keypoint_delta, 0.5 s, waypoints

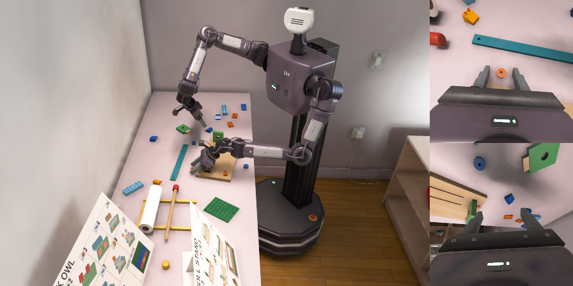R -85 1051 1611, 36 88 30, -46 -11 88, 85. L -117 1159 1342, -73 68 2, 3 0 100, 50. Base. Camera 1177, 0 60 80, 100 1 0

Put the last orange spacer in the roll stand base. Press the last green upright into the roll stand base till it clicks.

R438499590443502412562519436 L500500501500500500500500499 B500500500
